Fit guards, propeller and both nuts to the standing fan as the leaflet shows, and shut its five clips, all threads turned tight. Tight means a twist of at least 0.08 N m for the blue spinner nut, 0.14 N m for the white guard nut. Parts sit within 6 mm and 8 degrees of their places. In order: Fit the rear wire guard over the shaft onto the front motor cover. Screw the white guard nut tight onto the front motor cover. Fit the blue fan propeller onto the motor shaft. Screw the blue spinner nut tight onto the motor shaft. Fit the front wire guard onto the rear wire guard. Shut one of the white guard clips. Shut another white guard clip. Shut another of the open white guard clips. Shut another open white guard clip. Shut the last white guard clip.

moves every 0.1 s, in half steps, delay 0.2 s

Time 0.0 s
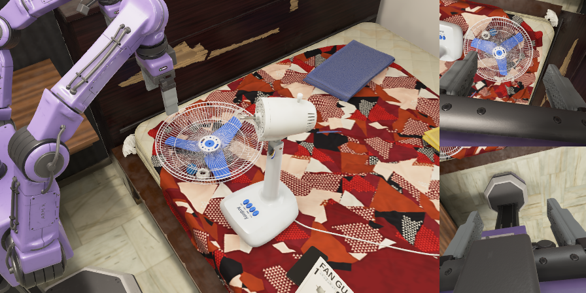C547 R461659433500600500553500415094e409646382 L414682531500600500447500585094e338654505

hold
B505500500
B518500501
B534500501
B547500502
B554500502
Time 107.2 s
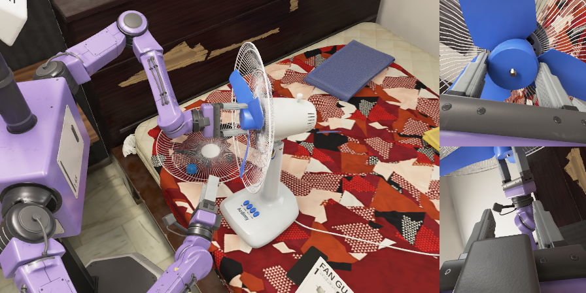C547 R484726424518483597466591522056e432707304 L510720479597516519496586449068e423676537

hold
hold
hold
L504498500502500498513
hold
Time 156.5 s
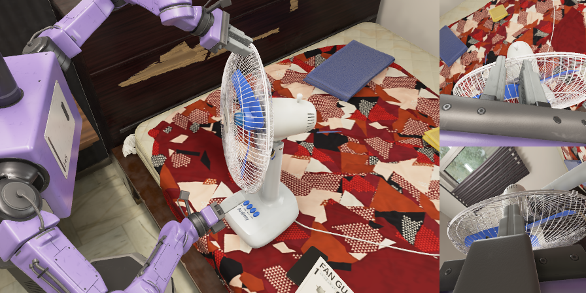C547 R505745425582495557477588541000e441704325 L512659480577562514486538409023e418641537

R483588562552504502500 L500500502615592519500e486472496
R504572555548504501500 L500500500615592519500
R519554544540502501500 L500500500614592521500
R523532527526500501500 L500500500614592521500
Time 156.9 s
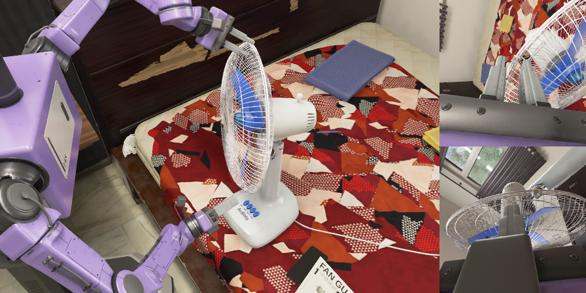C547 R500760435584481551477573565000e438718344 L512659480577562514446576462023e416636536

R517516514514500502500 L500498500614592521500
L498498498615592519500
L498498498615594519500e487472492
L498500498615594519500
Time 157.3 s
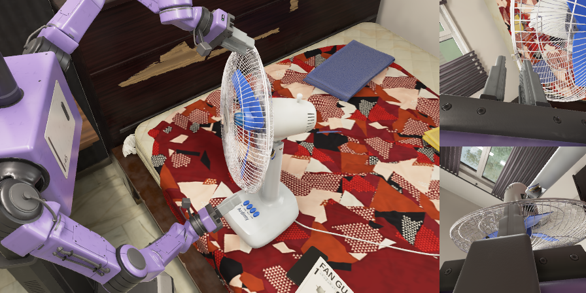C547 R503767440584473546477560577000e436722360 L512659481577562514438569538023e414631535

L500500500611588519500
L500500500581564513500
L500500500549538508500
hold
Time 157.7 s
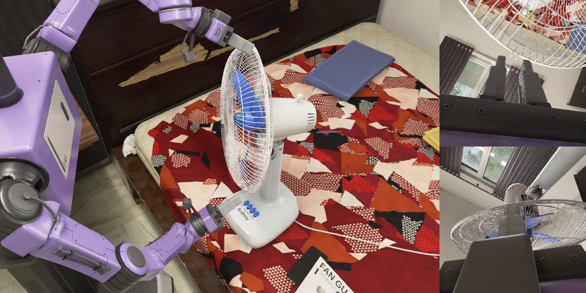C547 R503767440584473546477559577000e436722361 L512659480577562513462530588023e412626534

hold
hold
hold
R514502504 L512504503498500502478
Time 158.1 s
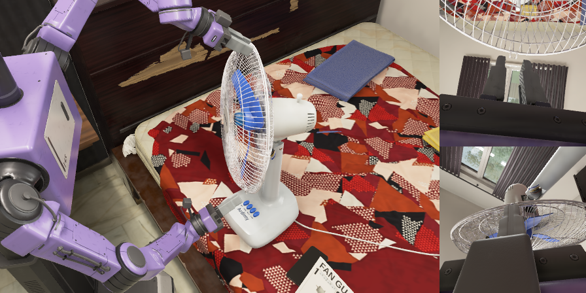C547 R503767441585473546477559577000e436722361 L512659480578562513482502598023e411624533

R526504505 L525508507
R533504508 L533510508
R534504506 L535510508
R531504508 L531508508
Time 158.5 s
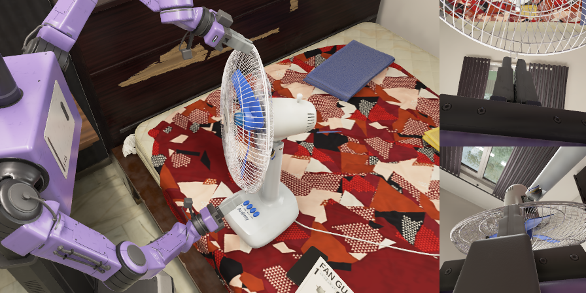C547 R504767441584473546477560577000e436722362 L513659481577562513482501598000e412625533

R528502505 L526506505
R524500505 L522504504
R522498504 L518506504
R521496508 L518510504
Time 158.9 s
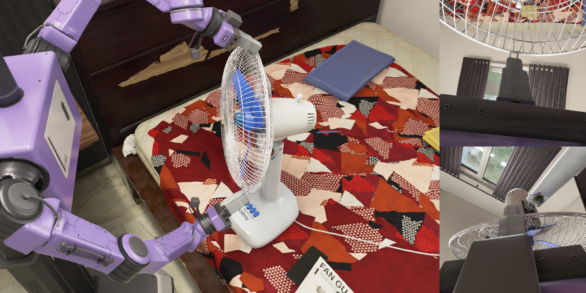C547 R509768442584473546477560577000e436721367 L519660482577563513482502598000e414626532

R517494508 L516512502
R513494508 L514512502
R511494505 L510510501
R507494507 L506508501
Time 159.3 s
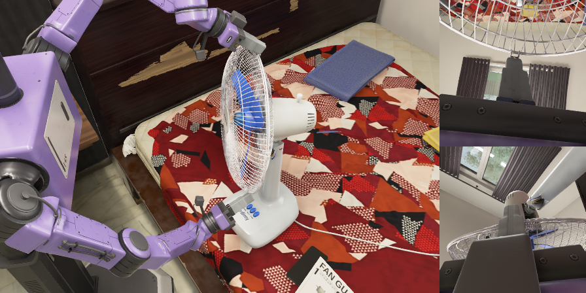C547 R512768443584473546477560577000e437721370 L521661482577562513482502598000e416626531

hold
R502496504500500500500
hold
hold
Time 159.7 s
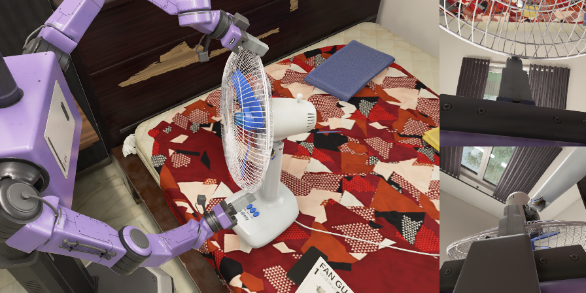C547 R514768443585473546477559577000e437720371 L523663482577562513482502598000e417627530

hold
R500498504
R502496504
hold
R502496504
hold
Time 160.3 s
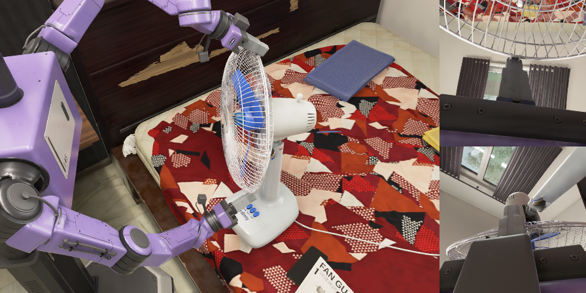C547 R514768444585473546477559577000e437720371 L523663482577562513482502598000e417627530

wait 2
R500496502
R502496504
hold
R502496504
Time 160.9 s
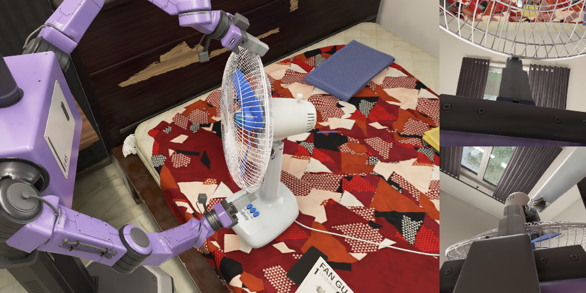C547 R514767444585473546477559577000e437720371 L523663483577562513482502598000e417627530

hold
hold
hold
R487504492500500500540e494508485 L486486496
R474510483500500500540e491512473 L472470497
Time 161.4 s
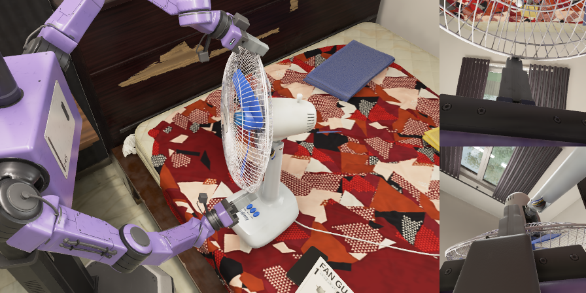C547 R515767444585473546477560577000e437720372 L523663483577562513482502598000e417627530

R451520468500500500540e487518454 L448450496496500498500
R430524458500500500540e482518442 L432438500493500493500
R411528452500500500538e477520433 L432450516483502486500
R403526451e474518431 L444470536472500477500
